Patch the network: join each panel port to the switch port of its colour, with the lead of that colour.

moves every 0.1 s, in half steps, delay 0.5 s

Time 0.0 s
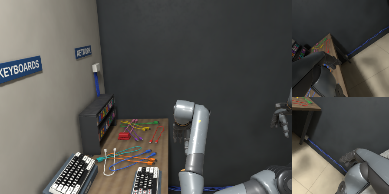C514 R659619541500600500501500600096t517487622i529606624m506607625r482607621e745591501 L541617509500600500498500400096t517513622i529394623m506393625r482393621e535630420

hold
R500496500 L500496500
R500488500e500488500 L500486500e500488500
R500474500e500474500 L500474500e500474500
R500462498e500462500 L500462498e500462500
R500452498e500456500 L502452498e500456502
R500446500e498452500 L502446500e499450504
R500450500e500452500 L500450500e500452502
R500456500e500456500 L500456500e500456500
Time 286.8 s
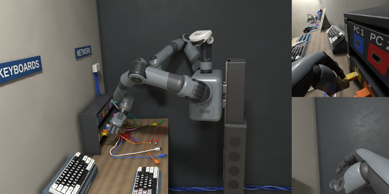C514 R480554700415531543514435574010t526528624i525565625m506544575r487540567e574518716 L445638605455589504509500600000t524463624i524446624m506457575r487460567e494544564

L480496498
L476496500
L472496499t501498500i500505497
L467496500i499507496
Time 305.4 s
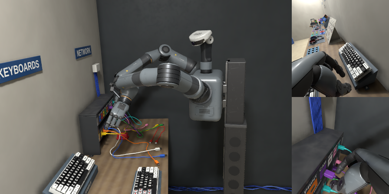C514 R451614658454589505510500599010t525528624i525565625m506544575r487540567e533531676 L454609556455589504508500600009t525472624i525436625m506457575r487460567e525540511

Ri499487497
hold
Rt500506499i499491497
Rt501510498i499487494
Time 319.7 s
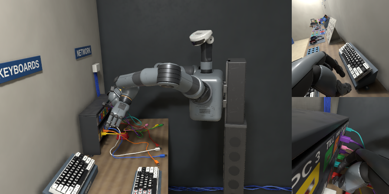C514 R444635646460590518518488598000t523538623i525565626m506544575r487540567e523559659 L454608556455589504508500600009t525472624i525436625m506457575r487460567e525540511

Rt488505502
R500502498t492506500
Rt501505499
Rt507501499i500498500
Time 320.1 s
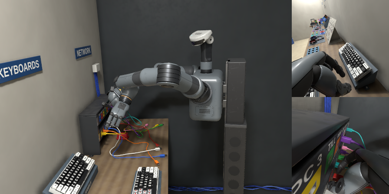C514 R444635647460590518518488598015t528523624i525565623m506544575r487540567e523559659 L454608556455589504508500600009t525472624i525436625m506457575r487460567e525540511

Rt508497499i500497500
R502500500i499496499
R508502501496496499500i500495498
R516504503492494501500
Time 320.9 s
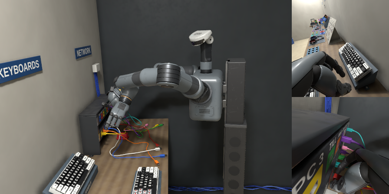C514 R444635647460590518518488598009t524528625i525564625m506544575r487540567e523559659 L454609556455589504508500600009t525472624i525436625m506457575r487460567e525540511

R512502502i500503501
R504500501498498500500t500500499i500501500
Rt500501499
hold
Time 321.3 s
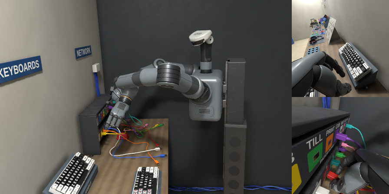C514 R448636647458590509512496599009t525527625i525562624m506544575r487540567e523553666 L454608556455589504508500600009t525472624i525436625m506457575r487460567e525540511

hold
R500500498
R501500496
hold
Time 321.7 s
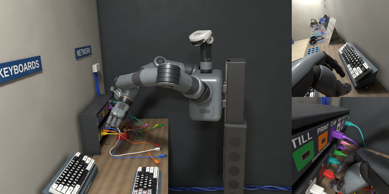C514 R450637647458591504509500600010t525528624i525565625m506544575r487540567e524550670 L454609556455589504508500600009t525472624i525436625m506457575r487460567e525540511

hold
R500500500
hold
Rt500506500i500493500
Rt500511500i499488498
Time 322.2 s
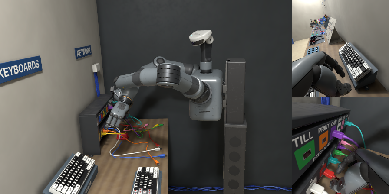C514 R450637647458591504509500600010t525528624i525565625m506544575r487540567e524550670 L454609556455589504508500600009t525472624i525436625m506457575r487460567e525540511

Ri499487497
hold
Rt500505499i499491496
Rt500508497i499487494
Rt500510496i499485493
Rt500513495i499485493
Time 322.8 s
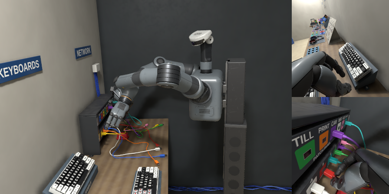C514 R450637647458591504509500600000t525535624i524556624m506544575r487540567e524550669 L454609556455589504508500600009t525472624i525436625m506457575r487460567e525540511

Rt500516494i499485492
Rt501519493i499485492
hold
hold
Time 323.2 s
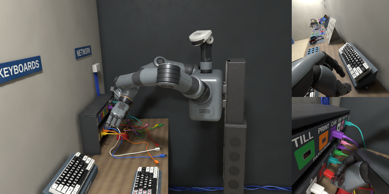C514 R450637647458591504509500600000t525536624i524553623m506544575r487540567e524550670 L454608556455589504508500600009t525472624i525436625m506457575r487460567e525540511

R496500501
R489500504
R484500507
R480500509
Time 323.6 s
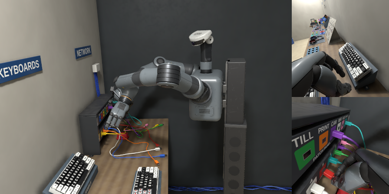C514 R450637647458591504509500600000t525536624i524552623m506544575r487540567e524550670 L454609556455589504508500600009t525472624i525436625m506457575r487460567e525540511

R476500508t503506499i500499500
R472500507t505509498
R468500507t507512498i500498501
R462502507t507516496
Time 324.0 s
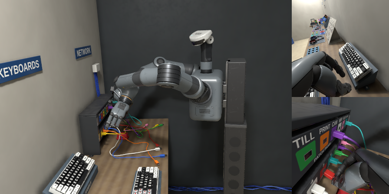C514 R450637647458591504509500600000t524536624i524551622m506544575r487540567e524550669 L454608556455589504508500600009t525472624i525436625m506457575r487460567e525540511

R458502509t507518494
R492508501500500498500t507520491i500497499
hold
Rt498498500i500497498
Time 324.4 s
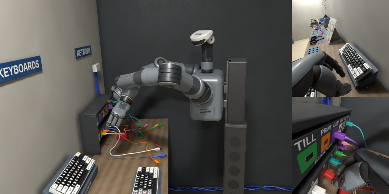C514 R449637647459591504509500600000t524536625i524551622m506544575r487540567e524552669 L455608556455589504509500600009t525472624i525436625m506457575r487460567e525540511

Rt494491502
Rt492487503i499494497
R496510501t492485503i499493496
Rt495488502i499491495 L496502501
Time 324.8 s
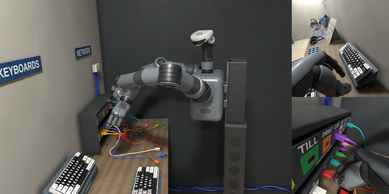C514 R449636647460592504509499600000t528544622i524554624m506544575r487540567e524552669 L455608556455589504508500600009t525472624i525436625m506457575r487460567e525540511

R498504498t502500500i500492496
R501500496t505508499 L500500498
Rt505499499i501510502
Rt504496499i501509501
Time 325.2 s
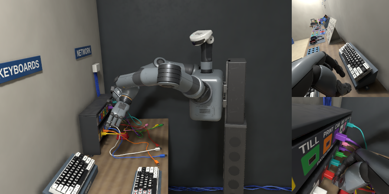C514 R448636648460591505509499600000t522535624i524552622m506544575r487540567e523551669 L454608556455589504508500600009t525472624i525436625m506457575r487460567e525540511

Rt504493498i501508500
Rt502497499i501510500
Rt499500500i501509502 L500500502
R501500504t499501501i500505503
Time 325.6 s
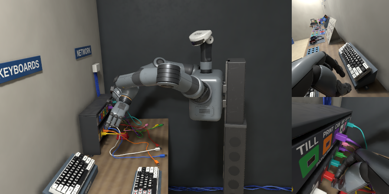C514 R448636648460592505510499600000t522532625i524549621m506544575r487540567e524551670 L454608556455589504508500600009t525472624i525436625m506457575r487460567e525540511

Ri500500502 L500500502
Rt500501500
R500500500
Ri500500501
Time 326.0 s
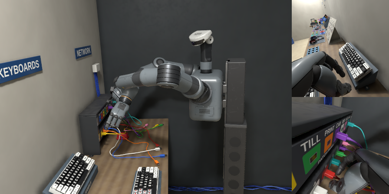C514 R448637647460592504509499600010t526527623i525562621m506544575r487540567e524551669 L454609556455589504508500600009t525472624i525436625m506457575r487460567e525540511

hold
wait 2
R514480488500494500500
R528454479502486500500 L500500498
R532418479503482505500
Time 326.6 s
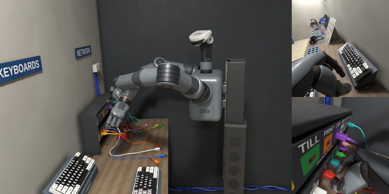C514 R448637648460592504509499600010t526528624i525565625m506544575r487540567e524551670 L454609556455589504508500600009t525472624i525436625m506457575r487460567e525540511

R531392485503480509500
R519378497499484514500 L502498500
R504380513497492516500 L504498503500498500500
R492378523494498519500 L512502510500492500500
R485382528494500521500 L525508521500484500500
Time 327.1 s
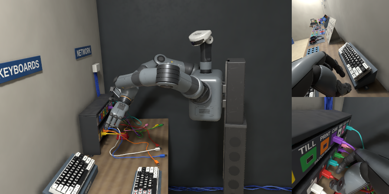C514 R452630645460592503503498600010t526528624i525564625m506544575r487540567e525546671 L454609556455589504508500600009t525472624i525436625m506457575r487460567e525540511

R480384531492502521500e545454530 L545512532502468500500
R477386537490506523500 L560516541502452502500
R473388540488508524500 L566520549502446502500
R470386541488508524500 L568522553502446500500
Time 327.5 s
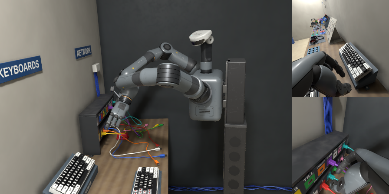C514 R454604646450586498493499600010t526528624i525564625m506544575r487540567e534529678 L454608556455589504507500600009t525472624i525436625m506457575r487460567e525540511

R468390543488508524500 L569524555502446500500e449494570
R468392541488508524500 L569524555502446500500e455498569
R468392541486510524500 L571526555502446500500
R470390541485510526500 L571528557502446500500
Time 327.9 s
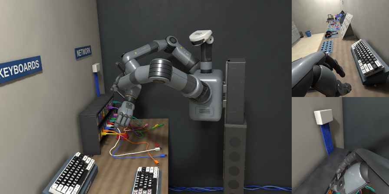C514 R450579652436576494496505600010t526528624i525564625m506544575r487540567e544519685 L465611563454589492480499598009t525472624i525436625m506457575r487460567e517536519

R469388539487510526500 L573530560502444500500
R471394535489510526500 L570532561502446500500
R479412527490508523500 L568534563502446500500
R487436516493504515500 L568536561502444500500e478524543
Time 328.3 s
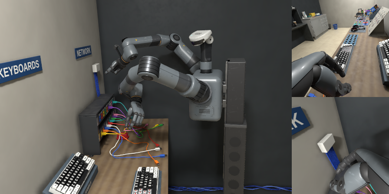C514 R442555661423563491500514599010t526528624i525564625m506544575r487540567e550515690 L480616574460588475444498582009t525472624i525436625m506457575r487460567e506535534

R495464505497502508500 L566538563502444500500
R500488500499502504500 L564540562502446500500
L560546562502446502500
L556552561502444502500
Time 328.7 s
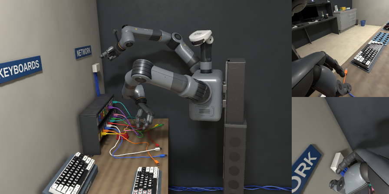C514 R435531669412547491504524597010t526528624i525564625m506544575r487540567e552514691 L496623586472588461416497554009t525472624i525436625m506457575r487460567e498540546

L552560560502444500500
L545566555502446500500
L532564538502460500500
L516556523504474501500
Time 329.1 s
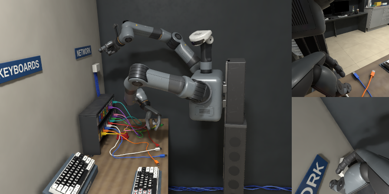C514 R434524670410542492504527596010t526528624i525564625m506544575r487540567e552514690 L510631599488587452401496516009t525472624i525436625m506457575r487460567e494546555

L506534509
L502512502502496502500
hold
hold
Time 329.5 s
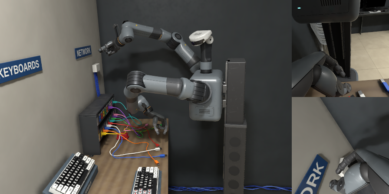C514 R434524670410542492504527596010t526528624i525564625m506544575r487540567e552514690 L521643611507587450403495478009t525472624i525436625m506457575r487460567e490555560

hold
hold
L481508494500496500500
L463516489500494500500
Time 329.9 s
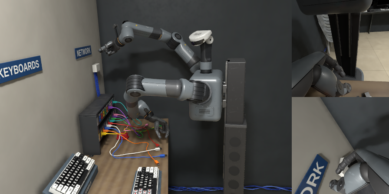C514 R434524670410542492504527596010t526528624i525564625m506544575r487540567e552514690 L523649613510587452405494470009t525472624i525436625m506457575r487460567e489560561

L456524486500492498500
L459528489500494500500
L473534493500496500500
L488534498
L498530500
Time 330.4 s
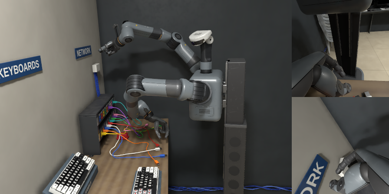C514 R434524670410542492504527596010t526528624i525564625m506544575r487540567e552514690 L521650613510587452405494469009t525472624i525436625m506457575r487460567e489560560

L500520500
R500500500 L500510498
L500506500i500499500
Li500498500
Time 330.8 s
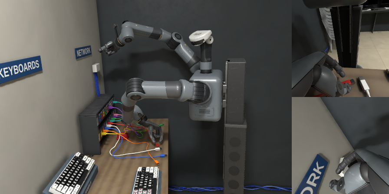C514 R434524670410542492504527596010t526528624i525564625m506544575r487540567e552514690 L513656611513587453407495465009t525472624i525436625m506457575r487460567e489564558

Li500497500
L498504500i500496500
L498502500i501495501
L498498500
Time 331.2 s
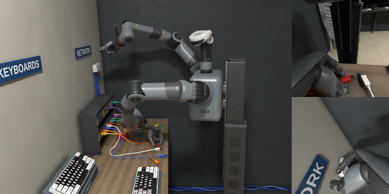C514 R434524670410542492504527596010t526528624i525564625m506544575r487540567e552514690 L513660611513587453407495465009t525472624i525437625m506457575r487460567e489567560

L500498500i500495502
Li500497502
Li500500501
Li500503500
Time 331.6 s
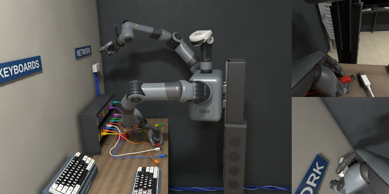C514 R434524670410542492504527596010t526528624i525564625m506544575r487540567e552514690 L513660611513587453407495465009t525472624i525437624m506457575r487460567e489567560

Lt500494500i500499499
Lt500492500i499510499
Li499516495
Li499517494
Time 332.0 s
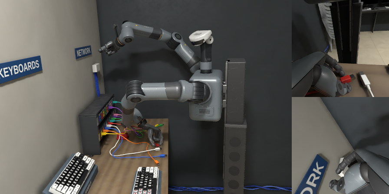C514 R434524670410542492504527596010t526528624i525564625m506544575r487540567e552514690 L513660611513587453407495465011t525472624i525433625m506457575r487460567e489566559

Lt500494499i499514494
Lt500487498
Lt500481495
Lt500475493
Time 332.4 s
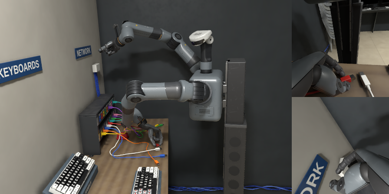C514 R434524670410542492504527596010t526528624i525564625m506544575r487540567e552514690 L513660611513587453407495465005t525468624i525435625m506457575r487460567e489566559

Lt501472490
Lt502472490
hold
hold
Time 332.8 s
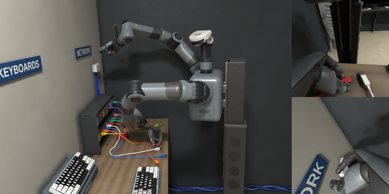C514 R434524670410542492504527596010t526528624i525564625m506544575r487540567e552514690 L513660610513587453407495465004t525471626i524445623m506457575r487460567e489566559

hold
L500492500500508500500e500488510
Re505494497 L500484502500516500500
L499472504500524500500
